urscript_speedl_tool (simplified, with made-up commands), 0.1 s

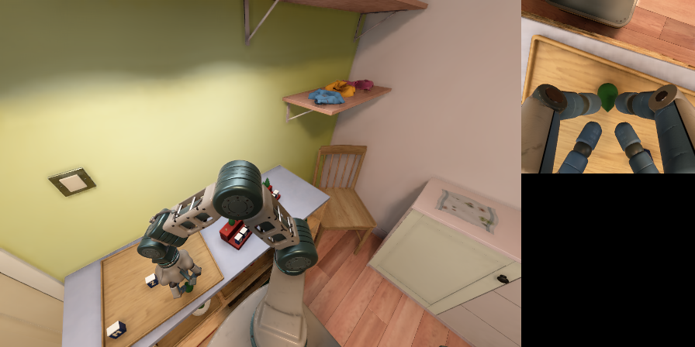R -275 685 252, 0 100 0, -98 0 -20, 29, tips 0 -23 157, 24 0 158, 0 24 157, -24 0 158. Base. Camera 1581, 0 62 79, 100 0 0

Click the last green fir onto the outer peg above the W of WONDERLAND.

speedl(in_tool([-0.005, -0.001, 0.041, 0.00, 0.00, 0.00]), a=5)
rq_move(210)
set_thumb([0.000, 0.000, 0.000])
set_index([0.000, 0.000, 0.000])
set_middle([0.000, 0.000, 0.000])
set_ring([0.000, 0.000, 0.000])
set_base([0.000, 0.000, 0.00])
